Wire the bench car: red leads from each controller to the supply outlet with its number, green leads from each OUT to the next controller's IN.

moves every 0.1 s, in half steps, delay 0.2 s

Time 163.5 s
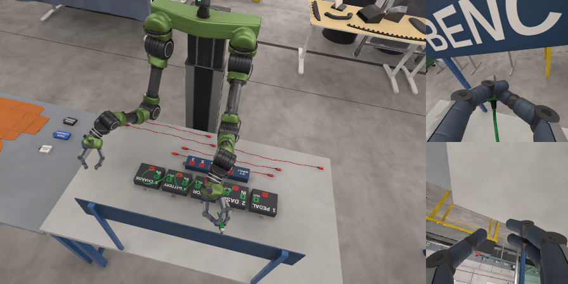C551 R375760415496572431593528523027t500477646i512521647m488521646e426768525 L523719335522534408407537491000t500506641i512507641m488482648e540740462

L546538558528486544500
L546536558530488543500
L546534558530486543500
L546536558531486541500
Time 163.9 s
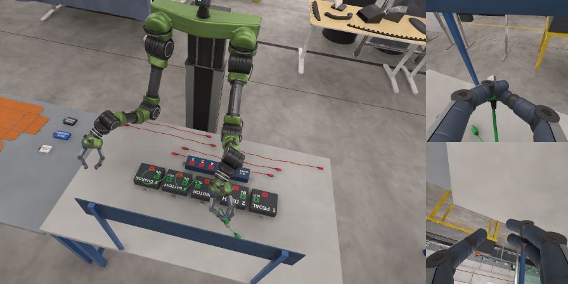C551 R375760415496572431593528523027t500477646i512521647m488521646e426768525 L531731345518552416402512487000t500506641i512507641m488482648e545746467

L546536556533486541500
L548536556533486539500
L546538556535486539500
L546540556536486537500
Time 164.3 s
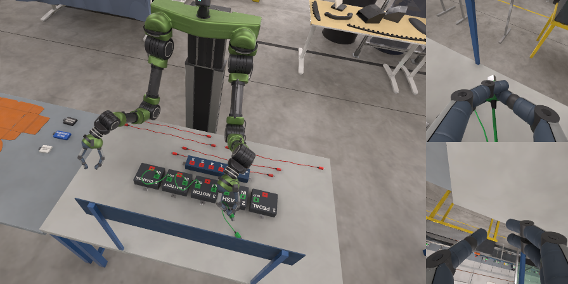C551 R375760415496572431593528523027t500477646i512521647m488521646e426768525 L537737353510568427402493480000t500506641i512507641m488482648e550749469

L547538554538488536500
L547538554538488536500
L545540553538488534500
L545540553540486534500
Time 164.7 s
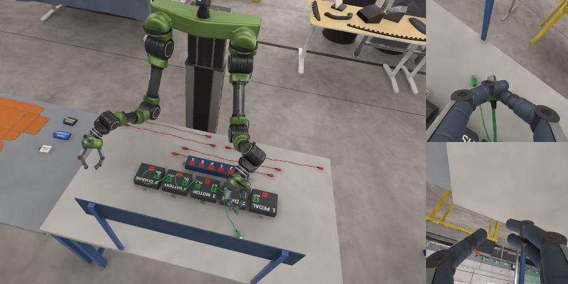C551 R376760415496572431593528523027t500477646i512521647m488521646e426768525 L544743362500581441407478471000t500506641i512507641m488482648e556751471

L543540553541486532500
L543540553541486532500
L541540553541488532500
L541538553543488533500
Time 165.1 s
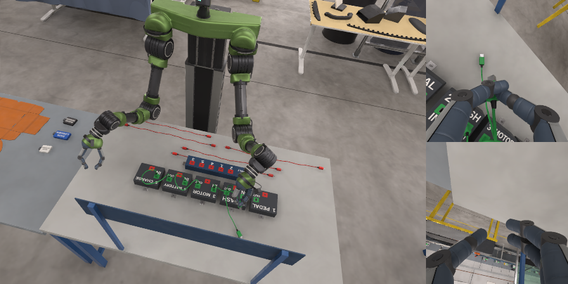C551 R376760415496572431593528523027t500477646i512521647m488521646e426768525 L551750370488590458414469459000t500506641i512507641m488482648e562751473

L539538552543488531500
L537536552543488531500
L535536552543488529500
L533534551543488531500
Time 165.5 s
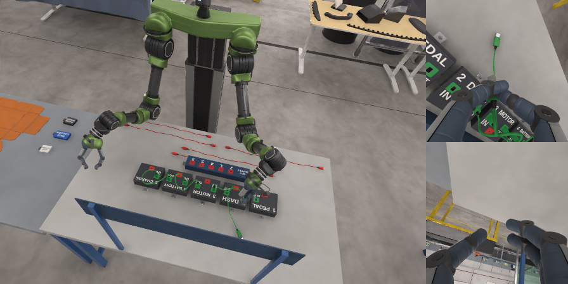C551 R376760415496572431593528523027t500477646i512521647m488521646e426768525 L556756377476594475422466448000t500506641i512507641m488482648e567752474

L533534551543488529500
L531538551543488529500
L529544548541490528500
L525558541536492525500
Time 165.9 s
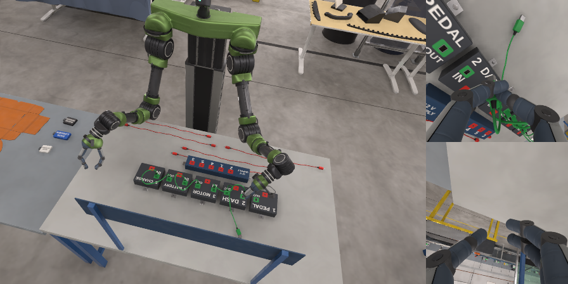C551 R376760415496572431593528523027t500477646i512521647m488521646e426768525 L562762386460591496432468434000t500506641i512507641m488482648e572752475

L518570532527494519500
L512568523
L506554513509498506500
L501532506
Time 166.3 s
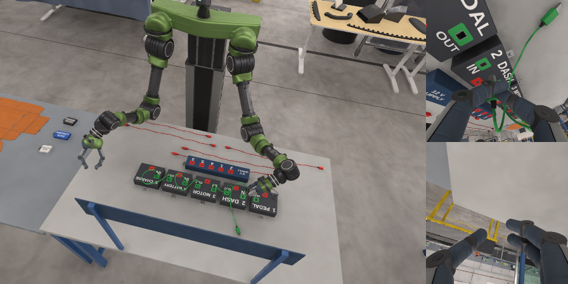C551 R376760415496572431593528523027t500477646i512521647m488521646e426768525 L565770393447584512440473425000t500506641i512507641m488482648e575752477

L499516504
hold
hold
hold
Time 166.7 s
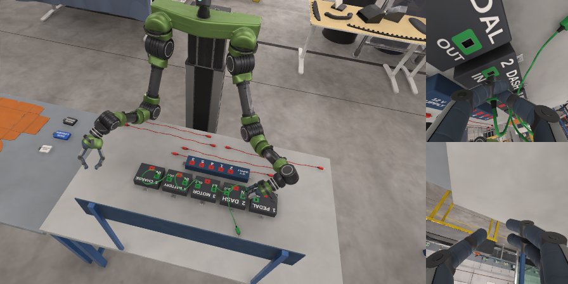C551 R376760415496572431593528523027t500477646i512521647m488521646e426768525 L566777394445582515441474423000t500506641i512507641m488482648e575753478

hold
Lt500475485m500537479
hold
L497498504
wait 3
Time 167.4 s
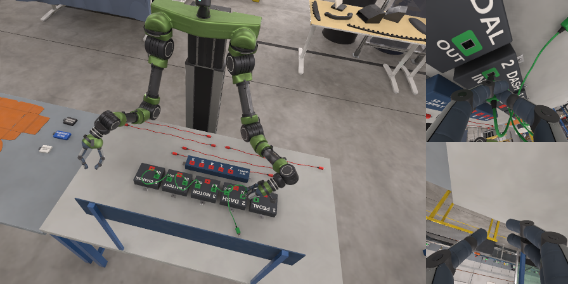C551 R376760415496572431593528523027t500477646i512521647m488521646e426768525 L566778394445582515441474423000t500506641i512507641m488482648e575753478

L494502501507504497500
L490506498515510495500
L488508498522512494500
L488508498522512494500
L492510498515508495500
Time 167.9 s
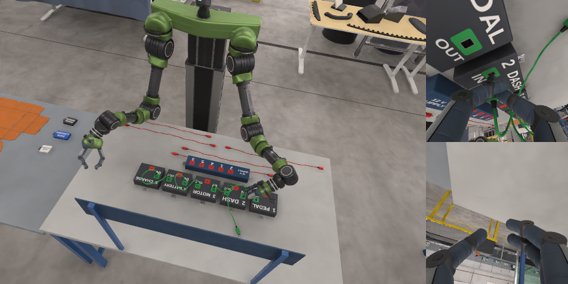C551 R376760415496572431593528523027t500477646i512521647m488521646e426768525 L565778394446582518440477424000t500506641i512507641m488482648e575752477

L496512501
L497512504
L499512504
hold
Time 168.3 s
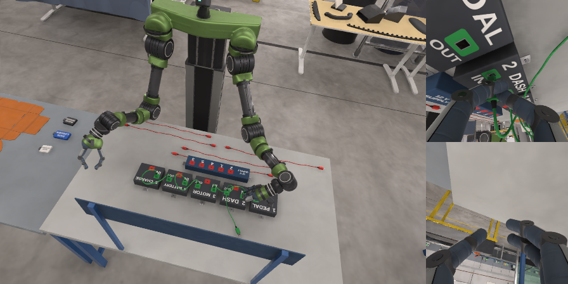C551 R376760415496572431593528523027t500477646i512521647m488521646e426768525 L564780394449581528435486425000t500506641i512507641m488482648e575748472

L500506502
hold
hold
hold
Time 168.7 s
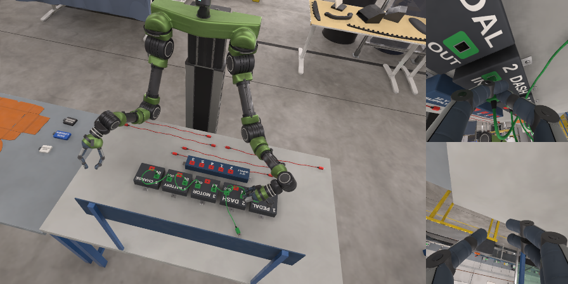C551 R376760415496572431593528523027t500477646i512521647m488521646e426768525 L564781394450581529435486425000t500506641i512507641m488482647e575748472

L499508504
L497512506
L497516506
L497520506
L497524506502500500500
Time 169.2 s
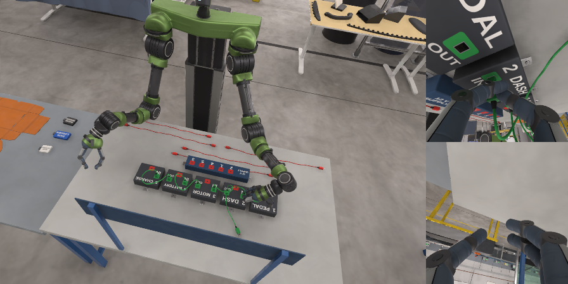C551 R376760415496572431593528523027t500477646i512521647m488521646e426768525 L564781394450581529435486425000t500506641i512507641m488482647e575747472

L497526506
L497528506t500472481m500533483
hold
hold
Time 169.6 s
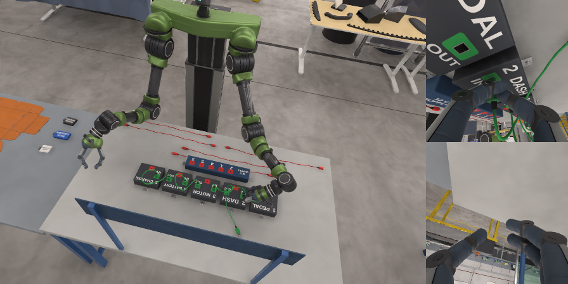C551 R375760415496572431593528523027t500477646i512521647m488521646e426768525 L564782394450581529435486425000t500506641i512507641m488482647e575747472

L497516506
hold
hold
L497506504500500500500t500480488i500512492m500525489
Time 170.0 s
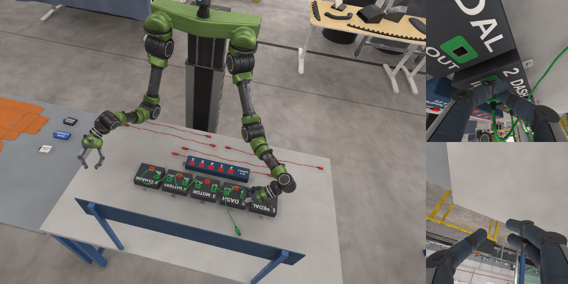C551 R375760415496572431593528523027t500477646i512521647m488521646e426768525 L564783394449581529435486425000t500505641i512507641m488482647e575747472

L499496504t500494497i500504498m500508498
Lt500501500i500499500m500499500
L499494504t500502500i500498500m500498500
L499488506t500502500i500498500m500498500
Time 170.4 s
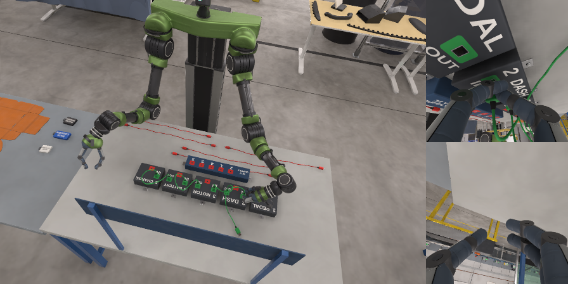C551 R376760415496572431593528523027t500477646i512521647m488521646e426768525 L564783394450581530435487425000t500507641i512506642m488480647e575747472

L498480508t500499500
L500474510i500499500
L500472508t500499500i500498500
L501478506
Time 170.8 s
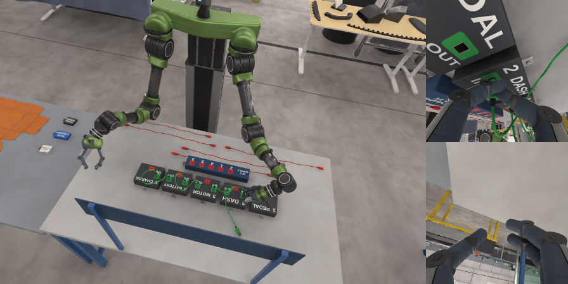C551 R376760415496572431593528523027t500477646i512521647m488521646e426768525 L564781394449581530435487425000t500508641i512504642m488478648e575748472

Lt500502500i500496501
Lt500506502i500484503m500503499
Lt500509503i500482504m500506499
Lt500509503i500484504
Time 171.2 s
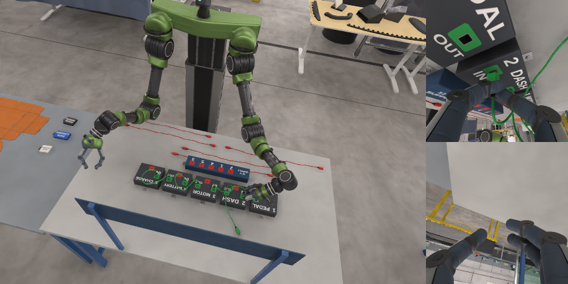C551 R376760415496572431593528523027t500477646i512521647m488521646e426768525 L564778395449581529435486425000t500508641i512502642m488478648e575748472

Lt500505502i500488503
Lt500501502i500500502m500504500
Li500502501m500505500
Lt500498501i500504500m500505500
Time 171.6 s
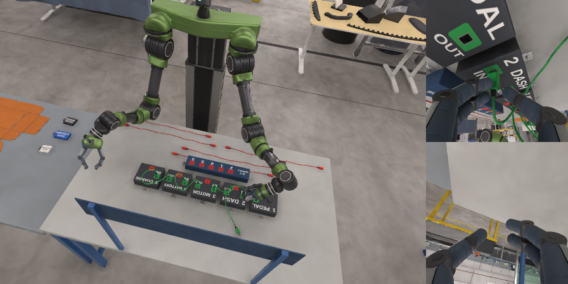C551 R376760415496572431593528523027t500477646i512521647m488521646e426768525 L564778395449581529435486425015t500516644i512485646m488483647e575748472

Lt500496500i500505500m500505500
Lt500495500i500506500m500506500
Lt500495500m500506500
Lt500495500i500506500m500506500
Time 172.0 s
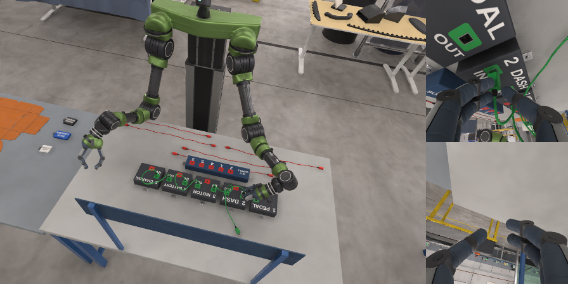C551 R376760415496572431593528523027t500477646i512521647m488521646e426768525 L564778395449581529435486425008t500514645i512489647m488488647e575748472

Lt500495500m500501499
Lt500497499i500504498m500504498
Lt500492496i500508496m500508496
Lt500493496i500507496
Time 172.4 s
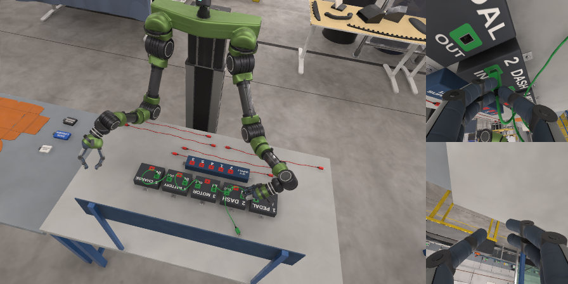C551 R376759415496572431593528523027t500477646i512521647m488521646e426768525 L564778395449581529435486425001t500510646i512492648m488491648e575748472

Lt500496498i500504498m500506498
Lt500495498i500505498m500507498
L497502504t500494498i500506498m500508497
L497504504t500493497
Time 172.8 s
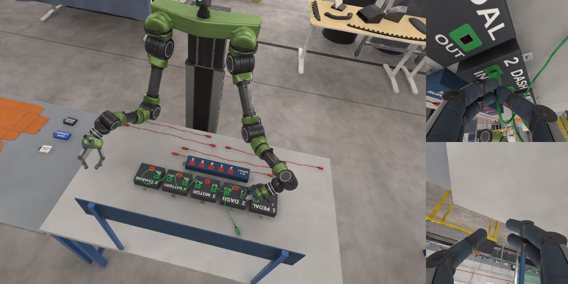C551 R376760415496572431593528523027t500477646i512521647m488521646e426768525 L564778395449581529435487425000t500508645i512494646m488492647e575748472

L497508504
L497510504t500492496i500507497m500509496
hold
Lt500490496i500508497m500510496
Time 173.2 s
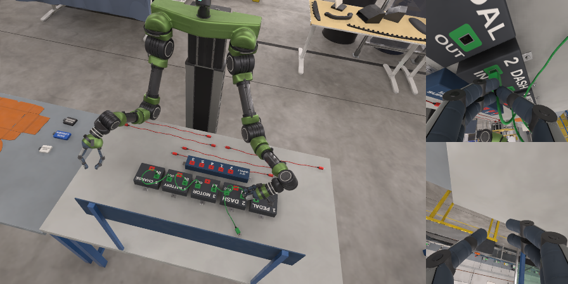C551 R376759415496572431593528523027t500477646i512521647m488521646e426768525 L564778395449581529435486425000t500508645i512495646m488493647e575748472

L497510504t500494498i500504499m500506498
Lt500496499i500503499m500505498
hold
hold
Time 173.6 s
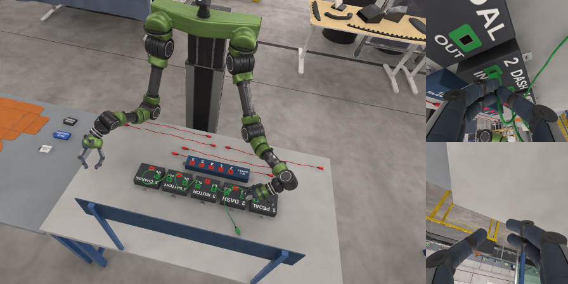C551 R376760415496572431593528523027t500477646i512521647m488521646e426768525 L564778395449581529435486425000t500509645i512495646m488493647e575747472

L499516506t500494498i500504499m500506498
L501520506
L502526509t500493497i500505498m500507497
L502530509t500496498i500502499m500504498
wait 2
L500526508
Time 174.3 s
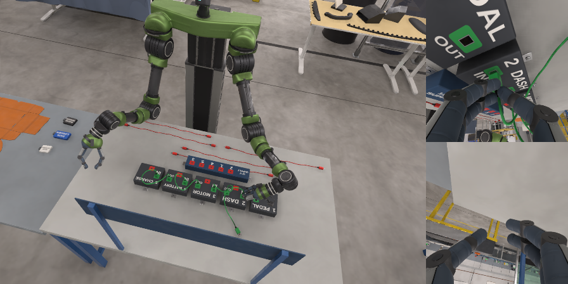C551 R375760415496572431593528523027t500477646i512521647m488521646e426768525 L565779395449581529435486425000t500510645i512497645m488495646e575747472

hold
hold
L504530511
L510534514
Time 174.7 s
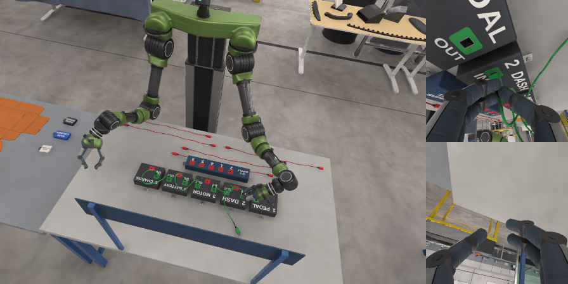C551 R375760415496572431593528523027t500477646i512521647m488521646e426768525 L565779395449581529435485425000t500511644i512497645m488495645e575747472

L509534518
L504532519
L499532516
L495532513
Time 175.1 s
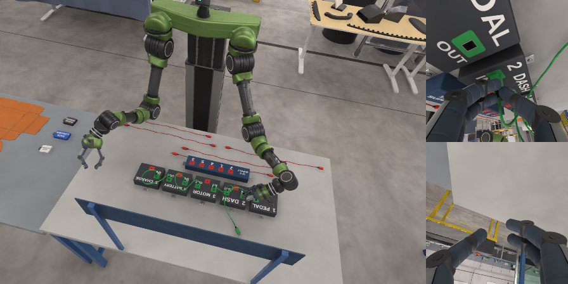C551 R375759415496572431593528523027t500477646i512521647m488521646e426768525 L566780395448581528435485425000t500512645i512497645m488495645e576748473

L494532511
L494532509
L497532507
L501532506
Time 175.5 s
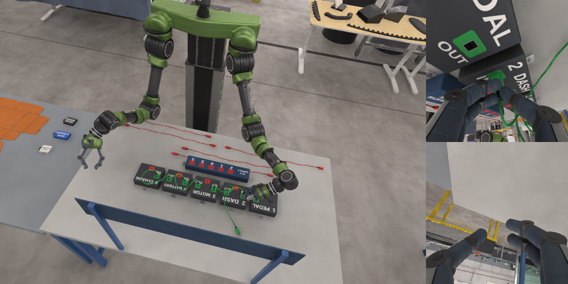C551 R375760415496572431593528523027t500477646i512521647m488521646e426768525 L566780396448581527436484425000t500512644i512497645m488496645e576748473

L500532508
L500532512
hold
hold
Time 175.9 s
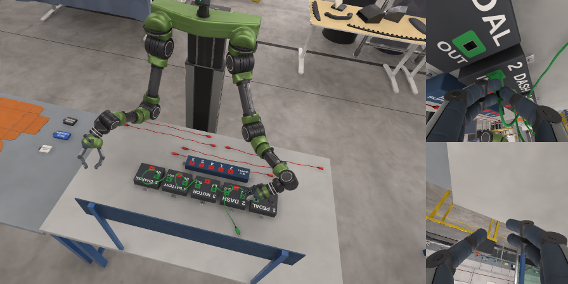C551 R375760415496572431593528523027t500477646i512521647m488521646e426768525 L566780396448581528435484425000t500512644i512497645m488495645e576748473

hold
hold
L498532508
L497532504
hold
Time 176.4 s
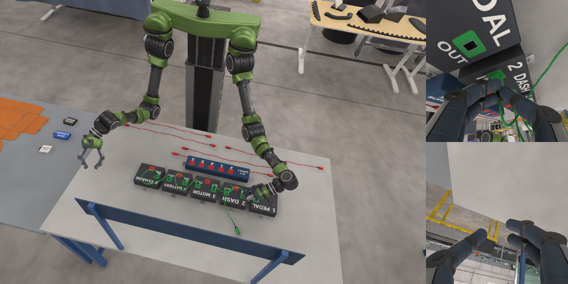C551 R375760415496572431593528523027t500477646i512521647m488521646e426768525 L566780396448581528435484425000t500512644i512497645m488495645e576748473

L497528504
L500512502t500497500i500496501m500498501
L502496502t500505501i500488502m500490502
L506486499498500498500t500510501i500483502m500485502
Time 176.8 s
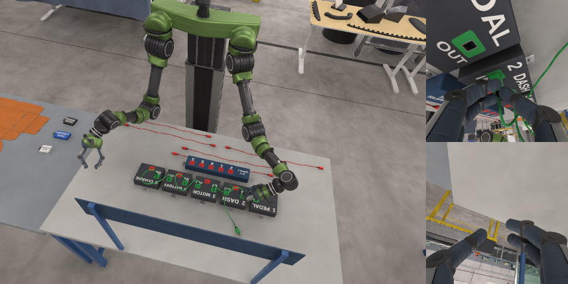C551 R375759415496572431593528523027t500477646i512521647m488521646e426768525 L565780395448581528435485425000t500511644i512497645m488495645e576747472

L513474494496498499500t500512501i500485501m500484502
L525452487490500498500m500486501
L531434475485500495500t500503500m500495500
L527438466474504487500m500499500
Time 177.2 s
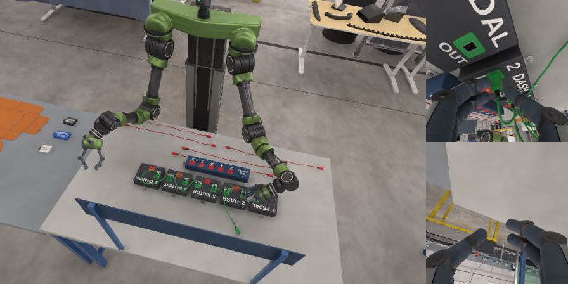C551 R376760414496572431593528523027t500477646i512521647m488521646e426768524 L566779394449581528435485425022t500521645i512482647m488481647e576748473

L516452460467506479500
L502474458460508474500
L492488460457508471500
L485498462455510469500
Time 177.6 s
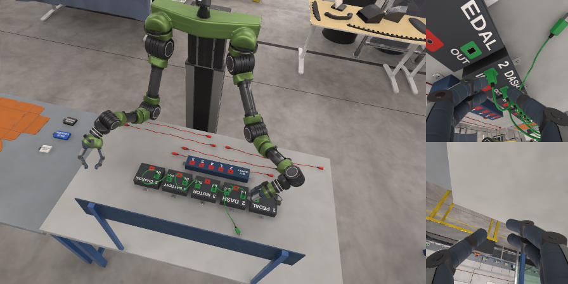C551 R376759415496572431593528523027t500477646i512521647m488521646e426768525 L571770389455587518433480429027t500522645i512479647m488478647e577745470

L482500466455510469500
L480500466455512467500
L480502468457512467500
L476502467457512467500
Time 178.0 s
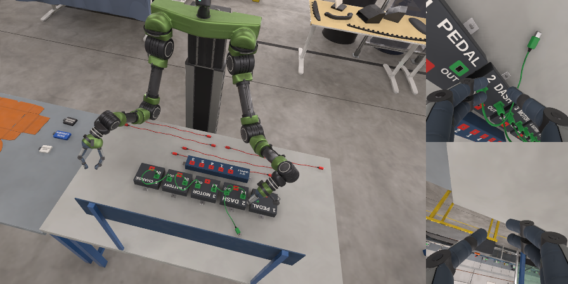C551 R376759415496572431593528523027t500477646i512521647m488521646e426768525 L569770382470595499426476438026t500522645i512479647m488479647e574747472

L476504467458512465500
L474502468458514465500
L475504469460516464500
L473506470462516464500
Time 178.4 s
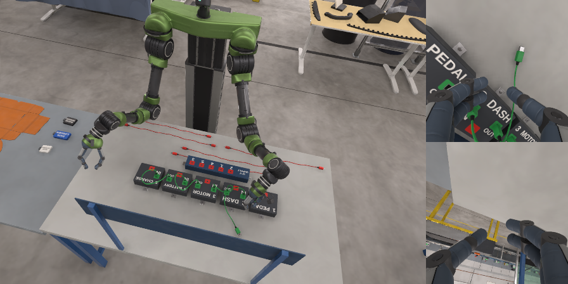C551 R376760415496572431593528523027t500477646i512521647m488521646e426768525 L566771376486597479418477448026t500522645i512479647m488479647e568752475

L473508470462516462500
L473510470465518461500
L473510470465518459500
L473512470467520459500
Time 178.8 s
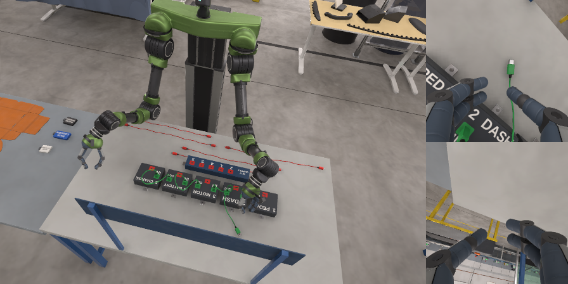C551 R376760415496572431593528523027t500477646i512521647m488521646e426768525 L563771371500593462411483458026t500522645i512479647m488479647e563756478

L471514470470520457500
L473514470471520458500
L473516470474520456500
L474516468474520456500
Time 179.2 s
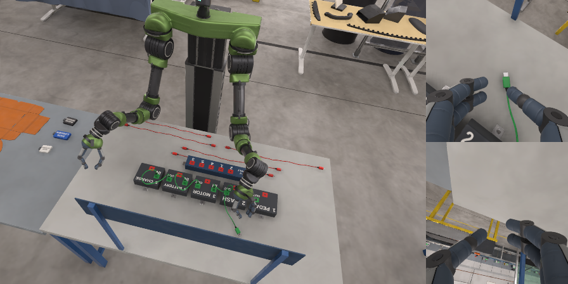C551 R376760415496572431593528523027t500477646i512521647m488521646e426768525 L559773365516581444404499470026t500522645i512479647m488479647e558759482

L475518469476522457500
L477526473479520459500
L482532478484518466500
L487536485488512475500
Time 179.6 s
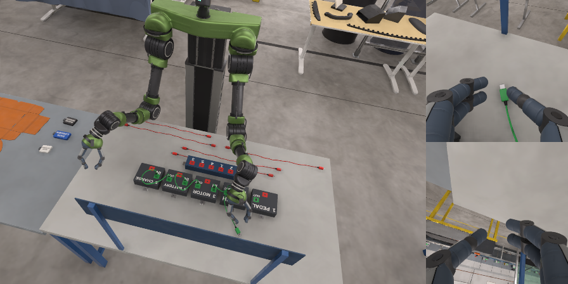C551 R375760415496572431593528523027t500477646i512521647m488521646e426768525 L555776360527568432404518480026t500522645i512479647m488479647e554761484

L493532493
L498524498
hold
hold
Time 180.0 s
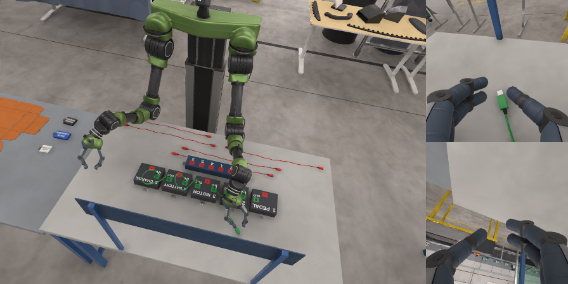C551 R375760415496572431593528523027t500477646i512521647m488521646e426768525 L553780357531561427406529484026t500522645i512479647m488479647e552762485

hold
hold
hold
L499518504500496500500
L499536504500494500500
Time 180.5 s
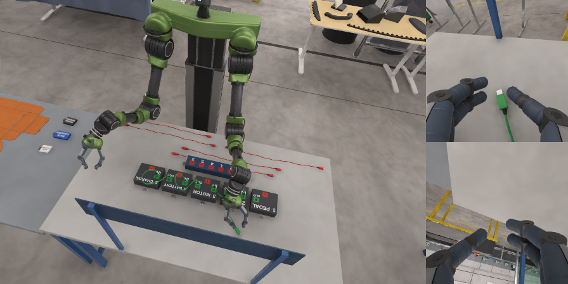C551 R375760415496572431593528523027t500477646i512521647m488521646e426768525 L553782357531560426406530485026t500522645i512479647m488479647e552762486

L497554506500490500500
L497558506500490500500
L497556506500492500500
L499548504t500496500i500505500m500504500
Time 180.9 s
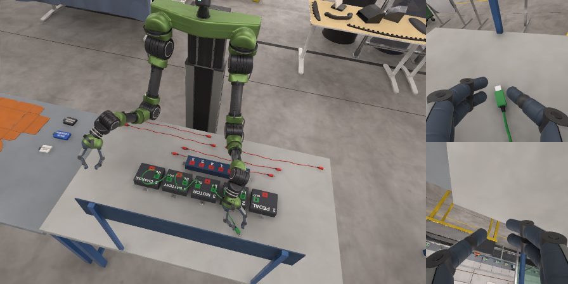C551 R376760415496572431593528523027t500477646i512521647m488521646e426768525 L553786357533560427406530482026t500522645i512479647m488479647e551763487

L502536502m500505500
L502522502t500496500i500505500m500505500
Lt500496500i500506500m500505500
Lt500496500i500505500m500505500
